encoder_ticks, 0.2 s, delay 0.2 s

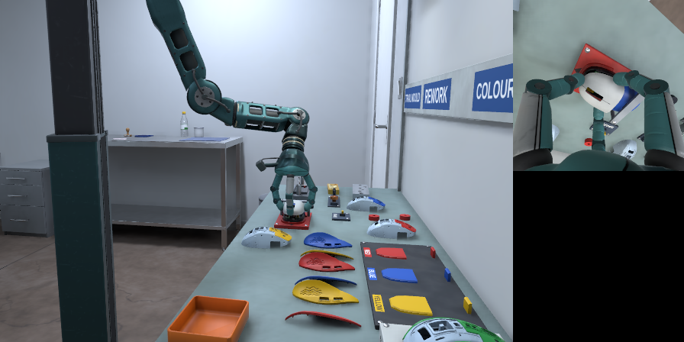R joints 4 15 69 -37 -98 -70, 424 -88 48, 0 0 -100, 40 92 0, 56, tips 0 -32 151, 29 17 152, -38 22 152. Torso joints 832. Base. Camera 75 -1167 325, 22 96 -15, 97 -23 0
2089,2213,2829,1622,938,1250,56,0,-32,151,29,17,152,-38,22,152,832,0,0,2048

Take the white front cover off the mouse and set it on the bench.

2089,2204,2886,1619,901,1220,41,0,-8,142,-1,-1,135,-5,3,138,832,0,0,2048
